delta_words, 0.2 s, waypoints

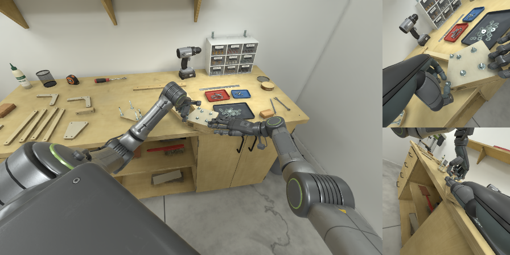R 176 634 565, -33 92 20, -80 -38 47, 27, tips 66 123 89, 30 164 123, 5 172 130, -20 166 123, -47 145 104. L -27 583 671, 1 100 0, -17 0 -99, 8, tips 21 -38 128, 21 -75 130, 8 -52 88, -12 -48 78, -25 -46 71. Camera 1545, 0 70 72, 100 0 0

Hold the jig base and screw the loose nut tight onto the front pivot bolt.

R down 4 near 1 tipnear 1 tipright 1 close 15t500500500i500501499m500492507r500500500l501499500 L right 1 down 1 near 3 ccw 35 tipleft 1 close 1t500500500i500500500m500500500r500500500l500500500
